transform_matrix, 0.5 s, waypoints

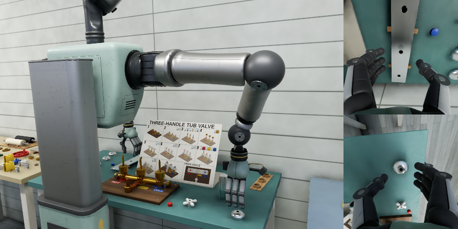R 213 -467 72, -3 0 -100, -100 1 3, 59, tips 0 -39 145, 23 38 147, 0 38 147, -23 38 147. L 541 233 76, 1 -2 -100, 8 100 -2, 71, tips 0 45 145, 23 -43 147, 0 -43 147, -23 -44 147. Base. Camera -732 -697 545, 88 45 -17, 45 -89 -4
right matrix: -0.008 -1.000 -0.027 0.213 -1.000 0.008 -0.005 -0.467 0.005 0.027 -1.000 0.072; gripper: 0.059; thumb: 0.000 -0.039 0.145; index: 0.023 0.038 0.147; middle: 0.000 0.038 0.147; ring: -0.023 0.038 0.147
left matrix: -0.997 0.083 0.009 0.541 0.083 0.996 -0.021 0.233 -0.011 -0.021 -1.000 0.076; gripper: 0.071; thumb: 0.000 0.045 0.145; index: 0.023 -0.043 0.147; middle: 0.000 -0.043 0.147; ring: -0.023 -0.044 0.147
base: 0.000 0.000 0.000

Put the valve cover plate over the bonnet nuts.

right matrix: -0.008 -1.000 -0.027 0.213 -1.000 0.008 -0.005 -0.468 0.005 0.027 -1.000 0.072; gripper: 0.126; thumb: 0.000 -0.076 0.145; index: 0.023 0.101 0.130; middle: 0.000 0.074 0.147; ring: -0.023 0.097 0.133
left matrix: -0.997 0.083 0.009 0.541 0.083 0.996 -0.023 0.233 -0.011 -0.022 -1.000 0.076; index: 0.023 -0.044 0.147; middle: 0.000 -0.044 0.147; ring: -0.023 -0.044 0.146
